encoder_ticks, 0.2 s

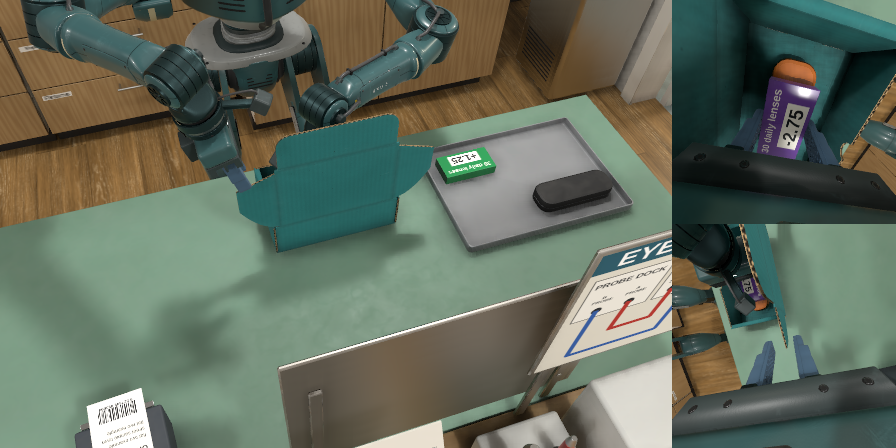R joints 111 28 -100 61 -60 91 -55, 574 -157 223, 0 27 -96, 100 -3 -1, 27. L joints 82 9 -80 73 79 -96 -28, 509 -2 48, 0 0 -100, -100 1 0, 55. Torso joints 346. Base. Camera 1222 -232 926, -58 20 -79, 33 94 0
3313,2363,908,2738,1361,3080,1425,27,2976,2145,1139,2878,2952,956,1734,55,346,0,0,2048

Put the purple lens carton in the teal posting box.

3313,2363,908,2738,1361,3079,1425,27,2971,2145,1137,2878,2949,960,1733,75,346,0,0,2048
